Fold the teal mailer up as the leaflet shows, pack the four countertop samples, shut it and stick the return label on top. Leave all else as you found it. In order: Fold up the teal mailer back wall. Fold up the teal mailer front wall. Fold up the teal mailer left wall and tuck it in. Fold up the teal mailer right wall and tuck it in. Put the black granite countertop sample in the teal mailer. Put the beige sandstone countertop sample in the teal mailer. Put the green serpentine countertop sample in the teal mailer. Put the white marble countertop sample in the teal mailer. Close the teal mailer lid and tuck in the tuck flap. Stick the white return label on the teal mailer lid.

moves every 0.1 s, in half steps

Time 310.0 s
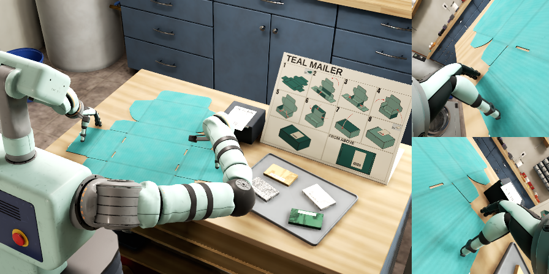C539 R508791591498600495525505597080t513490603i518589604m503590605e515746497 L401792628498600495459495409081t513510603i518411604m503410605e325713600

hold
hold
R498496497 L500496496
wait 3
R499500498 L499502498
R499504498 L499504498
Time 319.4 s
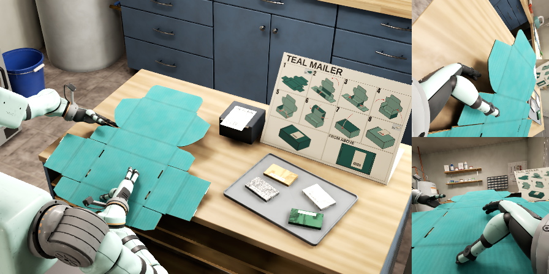C539 R430793564461546580571460558080t515478598i518598599m503598601e471786454 L419782623584508447467429437080t513507604i518415605m504414605e323748579

R500496500493500504500t496500499 L547500477498500496500
R501496502484500509500 L527500487500498496500
R504496503479500512500t497502500 L511498494501496493500
R504498503477500512500 L502496499501494493500
R501498502477500512500t499502501 L498492496498492492500
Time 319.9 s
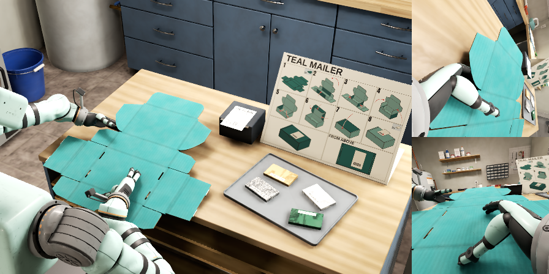C539 R430793565457552574573473562080t512479597i518598599m504598601e473784458 L426782620585504448465430437080t513507604i518415605m504414605e327751578

R501502502475500513500t501502501 L496486493500492491500
R501504502475500513500t502501501e514484526 L495478491501492490500
R501508502477500512500 L492470486504496486500
R502508504484500509500t500500501 L482458476514504481500
L474450464527510478500
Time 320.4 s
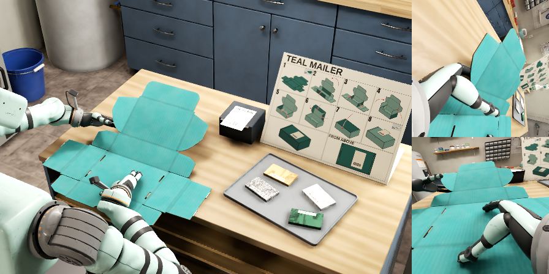C539 R430794565451561562575494565080t514480598i518598599m509600599e476781462 L424776617587495452459438433081t513507604i517413605m504414605e319754576

Rm494498502 L470452453536516478500
Rm493498502 L467462448542518477500
Rm493497502 L467478440548520479500
Rt499501500m492497502 L468492438551518481500i501503501e466542464
R500506500497500504500m492497502 L469508435554512482500
